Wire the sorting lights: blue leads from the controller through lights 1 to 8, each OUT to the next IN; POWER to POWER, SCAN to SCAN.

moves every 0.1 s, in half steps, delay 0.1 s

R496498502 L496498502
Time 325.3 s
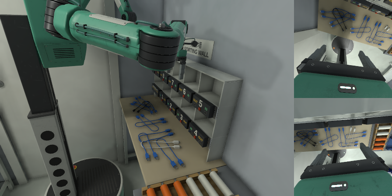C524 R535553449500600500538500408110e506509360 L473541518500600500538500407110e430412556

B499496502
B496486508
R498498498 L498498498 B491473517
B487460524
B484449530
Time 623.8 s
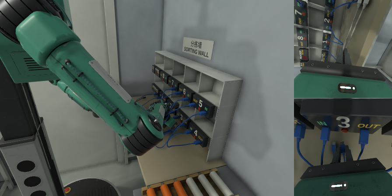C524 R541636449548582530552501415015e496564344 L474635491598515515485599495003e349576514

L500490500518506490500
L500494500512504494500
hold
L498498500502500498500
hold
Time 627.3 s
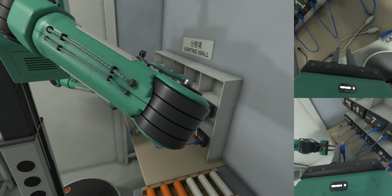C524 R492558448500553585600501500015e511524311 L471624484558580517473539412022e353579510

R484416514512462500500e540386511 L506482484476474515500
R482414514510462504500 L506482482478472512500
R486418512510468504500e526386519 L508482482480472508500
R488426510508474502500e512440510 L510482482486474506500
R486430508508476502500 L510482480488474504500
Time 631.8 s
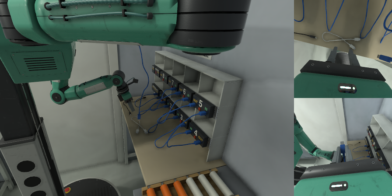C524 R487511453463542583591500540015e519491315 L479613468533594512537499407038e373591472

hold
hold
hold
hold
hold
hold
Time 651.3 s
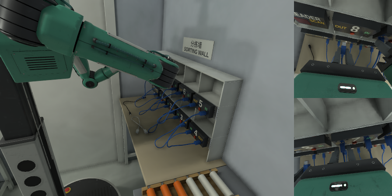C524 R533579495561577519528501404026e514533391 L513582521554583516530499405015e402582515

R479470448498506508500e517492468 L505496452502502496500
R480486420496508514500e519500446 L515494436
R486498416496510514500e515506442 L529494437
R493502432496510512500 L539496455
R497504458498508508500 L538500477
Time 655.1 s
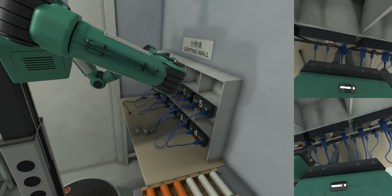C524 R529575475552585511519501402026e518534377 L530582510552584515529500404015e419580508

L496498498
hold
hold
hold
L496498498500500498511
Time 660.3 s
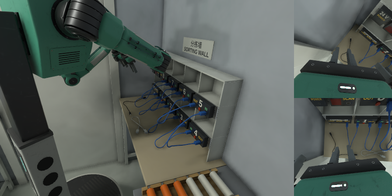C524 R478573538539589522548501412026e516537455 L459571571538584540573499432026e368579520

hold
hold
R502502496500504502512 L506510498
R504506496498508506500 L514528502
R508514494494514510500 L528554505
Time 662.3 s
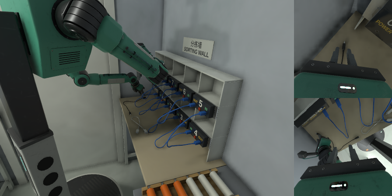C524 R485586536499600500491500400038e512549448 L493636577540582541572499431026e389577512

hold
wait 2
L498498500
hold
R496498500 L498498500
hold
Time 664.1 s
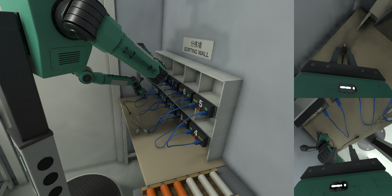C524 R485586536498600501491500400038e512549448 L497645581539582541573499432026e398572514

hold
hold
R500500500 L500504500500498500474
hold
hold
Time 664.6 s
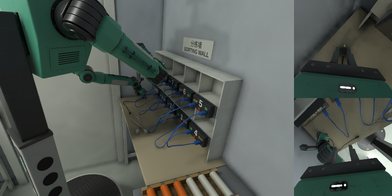C524 R485586536498600501491500400038e512549448 L497645581539582541574499432015e399571514

hold
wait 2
R502502498500504502500 L498494500
R504504498500510506500 L498484500
R506510498500516512500 L496462496
R506512496502522518500 L494440492502498498500
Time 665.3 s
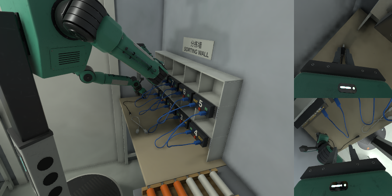C524 R486587536495600501486500401038e511551447 L497643582539582541574499433015e397572514

R508514494506526520500 L488416494508492494500
R508516494506528522500 L484398496512484492500
R508516498508530522500 L482390498514480490500e474516487
R508514500508530522500 L484388500514478490500
R506512500510530522500 L484392500514480490500
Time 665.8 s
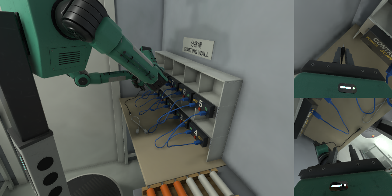C524 R488591536477597509462500407038e510558439 L494619581538576552581499441015e389578510

R504512498512530522500 L484390500514478492500
R504510498512530520500 L484390500516478494500
R504508498512530520500 L486386500516476494500
R502508500514530520500 L486388498516476494500
R500510502516528518500e487528460 L486388500514476494500e528488503
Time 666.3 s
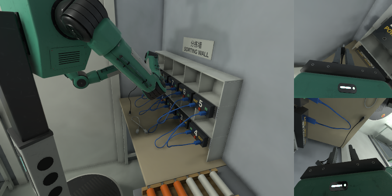C524 R490594536464589527438499421038e507566428 L490591581531566568591500459015e391578506

R500510504516528516500 L488388500514476494500e532484507
R500508504516530516500 L488392500514476496500e538480507
R500508504518530516500 L488394498514476498500e542476507
R500508504520530514500 L488396498514478498500
R498508506520530514500 L488398500514478498500
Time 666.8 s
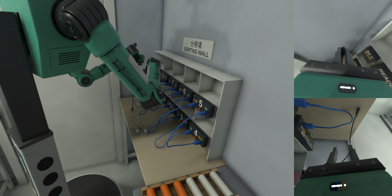C524 R491597537462578550420499440038e501574417 L487563581518556581598500479015e400574507

R498508506520530512500 L488400500512478498500
R498510506522530512500 L490400500512478500500
R500510508522530510500 L490400498512478500500
R498508512520528508500 L490394498512480500500e547452527
R494506518516522504500 L490390498510482500500e545446531
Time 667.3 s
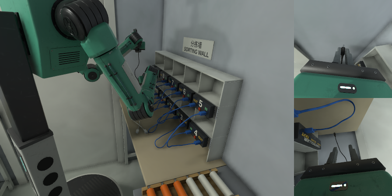C524 R491600539471562573407499464038e489582408 L485537581502546589600500498015e412564511

R491508524510514502500 L492392500
R489508530 L496404500502496500500
R489504534 L496434500
R487502534500500500500 L498458498
R485504536 L496478498
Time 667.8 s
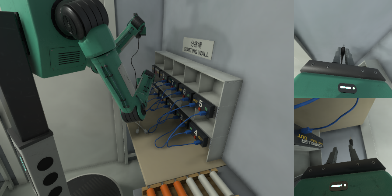C524 R490602546477557579404499472038e484583413 L484514581496543590600500505015e420553516

R485502536 L496488500
R485500538 L496494500
R487502536
R487502538
R487502536e501488538
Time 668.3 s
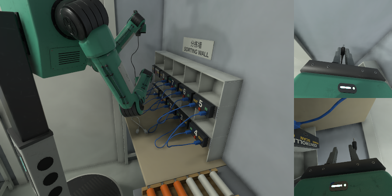C524 R486603556477557579404499472038e482582423 L484512581496543590600500505015e421553516

R489502530
R492500522
R494500512
R496498506
R498498502
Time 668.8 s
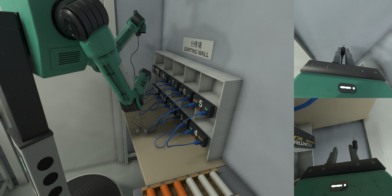C524 R484604563477557579404499472038e481580428 L484512581496543590600500505015e421553516

hold
hold
hold
R498498498
R498498496
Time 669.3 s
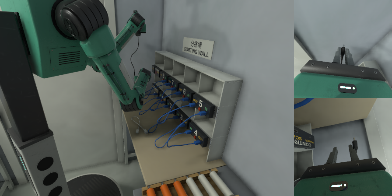C524 R484604563477557579404499472038e481580428 L484512581496543590600500505015e421553516

R500498488
R504498478
R509498466
R509498460
R507498464
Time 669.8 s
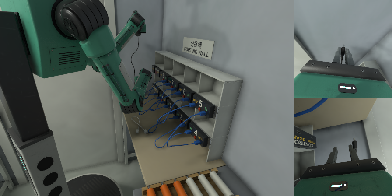C524 R486604558477557579404499472038e482582422 L484512581496543590600500505015e421553516

R504498478
R500498490
hold
hold
hold
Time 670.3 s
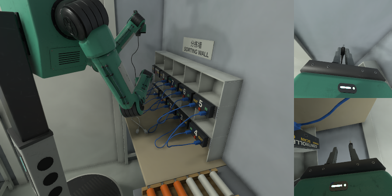C524 R487604554477557579404499472038e482583420 L484512581496543590600500505015e421553516

hold
hold
hold
hold
hold
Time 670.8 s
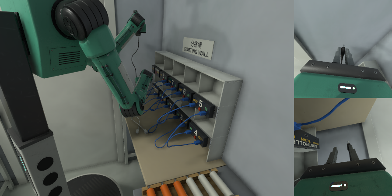C524 R487604554477557579404499472038e482583420 L484512581496543590600500505015e421553516

hold
hold
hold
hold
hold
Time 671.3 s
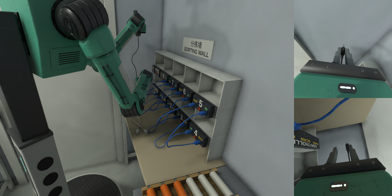C524 R487604554477557579404499472038e482583420 L484512581496543590600500505015e421553516

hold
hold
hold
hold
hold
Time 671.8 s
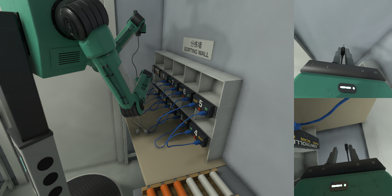C524 R487604554477557579404499472038e482583420 L484512581496543590600500505015e421553516

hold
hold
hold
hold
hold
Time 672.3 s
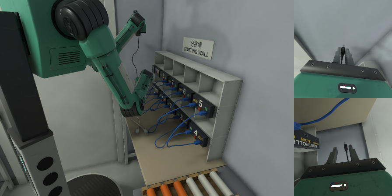C524 R487604554477557579404499472038e482583420 L484512581496543590600500505015e421553516

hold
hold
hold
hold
R492496506504502500500
R484496514508506500500
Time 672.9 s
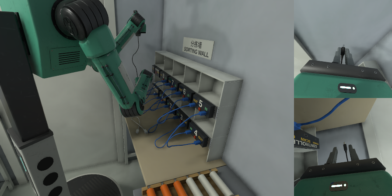C524 R487604554477557579404499472038e482583420 L484512581496543590600500505015e421553516

R479498524510506500500
R479502532510506500500
R483506534
R489508528
R494504516
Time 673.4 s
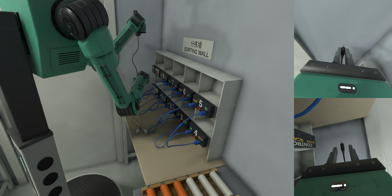C524 R483604562480552583403501477038e476583425 L484512581496543590600500505015e421553516

hold
hold
R498498496500500500462
hold
hold
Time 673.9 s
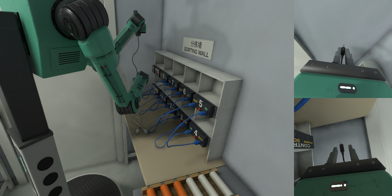C524 R482605563480552583403501477017e476583425 L484512581496543590600500505015e421553516

hold
hold
hold
R502498496496496500500e518492506 L496508496498504500500
R504498492492492498500e528488507 L494522494498508502500
R508500488486486496500 L492544490496514502500
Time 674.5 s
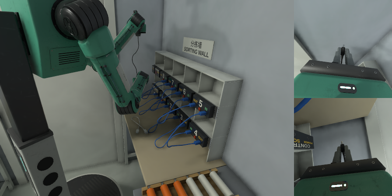C524 R483605563479553582403501475012e479582426 L483513581498544590600500503015e419555516

R512502482480480492500 L490564486494518504500
R516500478476474491500 L486578484492522504500
R516500478474472489500 L484582484492524504500e442554485
R516500478474474489500 L486582484492526506500e438552487
R516500478474474487500 L486584486492526506500e438548487
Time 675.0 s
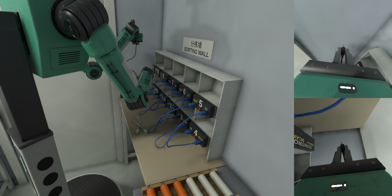C524 R486606558469569565410501456012e491575431 L481532578512549587599503484015e406568511

R516500478476472485500 L486584484492526506500
R516500478476472485500 L486584484492526506500
R515500476476474485500 L488582484494526506500
R517502476478474482500 L490580484494526508500
R517502476480472480500 L490582486494526508500
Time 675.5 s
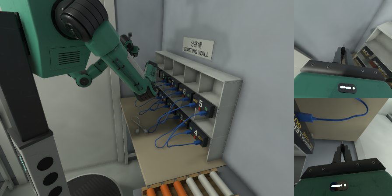C524 R491607552467586539424500435012e500566438 L478554574529555579592508461015e389579506

R517502476480472480500 L492582486496526508500e438522501
R517502474482472478500 L496580488496526508500e440516505
R519502474482472478500 L498578488496526508500e446512507
R521502474484474478500 L502576490496528508500
R521504472483474476500 L506576492498528510500
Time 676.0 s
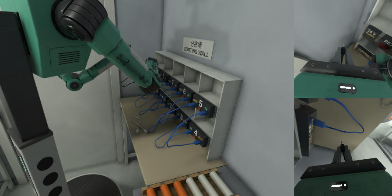C524 R496608546477596516443500418012e504559444 L477575571542560568579513440015e374584507

R523504471485472476500 L512574494498528510500
R525506471487472476500 L518572494498528508500
R525506471489472476500 L522572498498528508500
R525506469489470474500e520482500 L526572497500528508500
R525504471491470474500 L532568501500528508500
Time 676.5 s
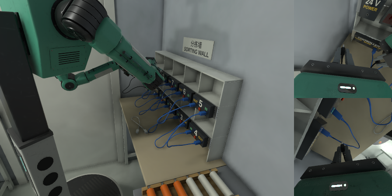C524 R502610539497600501466500406012e509555444 L482595570552565555560518422015e367583511

R527504475493472474500 L538566501500528508500
R522504478495472474500 L544564503502526510500
R522502482495472474500 L550562505502526510500
R520500484497472474500 L558562507502526510500
R518498486497472474500 L560560509504524510500
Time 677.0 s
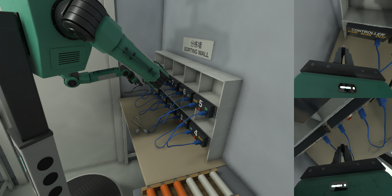C524 R509612534521598498492500400012e513553442 L494613572558569543538523411012e375578519

R516496488499472474500 L552542507504516508500
R512494490502474478500 L542520507502508504500
R506494492502482484500 L528506503
R502496496502490490500 L516500502500502500500
R500496498500494494500 L508498500
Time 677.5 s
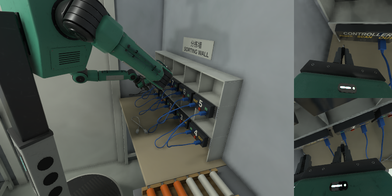C524 R512611531539592505513500401012e516552439 L505622574559571538528527408012e385574521

hold
hold
R498498500502500500500
hold
R498498498 L498498500
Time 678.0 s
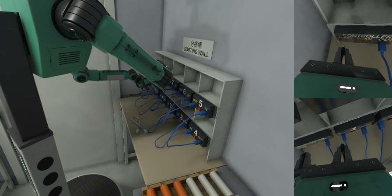C524 R512611532540591506515501401012e517552438 L506622574560571538527527408012e386573522

hold
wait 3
R498498498
L500496496
hold
hold
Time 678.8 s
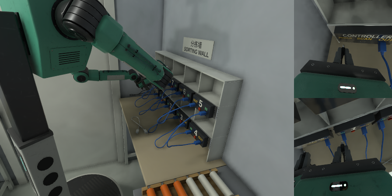C524 R512611531540591506515501401012e517552438 L507622574560571538527527408012e386573522

L498498498
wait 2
L498498498496500500500
L498498498492500498500
L498496498484498494500
L498496498476498493500
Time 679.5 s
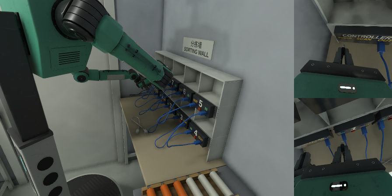C524 R512611531540591506515501401012e517552438 L506622574561572534528520406012e386573522

L498496498474500493500
L498494500474500493500
L500494498480500494500
L500496498488500496500
hold
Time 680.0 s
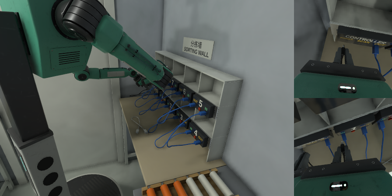C524 R512611531540591506515501401012e517552438 L507621574564574520529500404012e386571525

L496498498498500500500
hold
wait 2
L506496498
L512496496
L516496496
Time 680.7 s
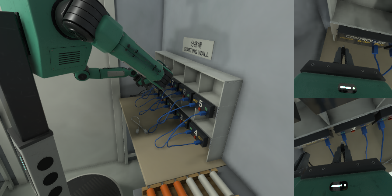C524 R512611531540591506515501401012e517552438 L507621573564574519529499404012e387571525

L516496500
L514494502
L510496504
L506496502500500498500
hold
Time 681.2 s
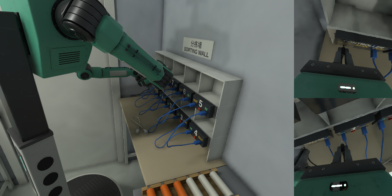C524 R512611531540591506515501401012e517552438 L511621574564575519529499404012e391569525

hold
hold
L510496504
L520498506
L526500507
L528502509
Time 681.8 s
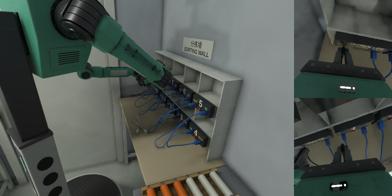C524 R512611531541591507515501401012e516552438 L512621574564574518529499404012e394567525

L524502509
L524502509
hold
hold
hold
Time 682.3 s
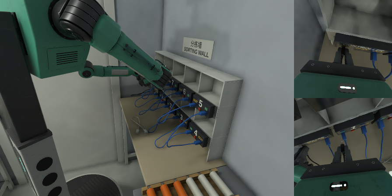C524 R511611531541591507515501401012e516552439 L513621574563575518529498404012e395566526

hold
L528502509
L532504511
hold
hold
hold
